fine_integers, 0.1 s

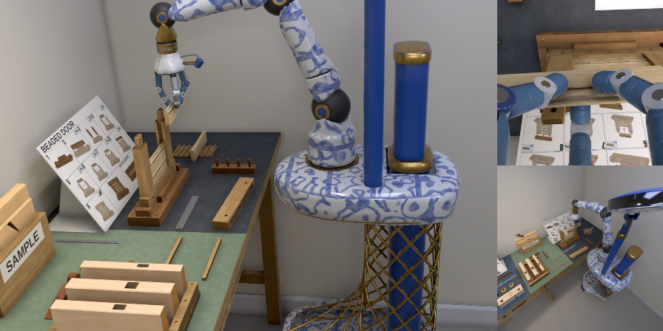R 516 34 295, 0 3 -100, 53 85 2, 20, tips 0 -20 147, 19 9 147, -11 7 150. Base. Camera -49 1715 908, 19 -88 -43, -98 -17 -8
51588,3396,29533,-8593,-30090,-438,2035,0,-2040,14669,1882,909,14666,-1130,688,14968,0,0,0

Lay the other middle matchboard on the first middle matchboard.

54536,7480,30909,-8735,-30033,-510,540,0,-1893,14617,1637,1023,14613,-307,241,14588,2,-6,0
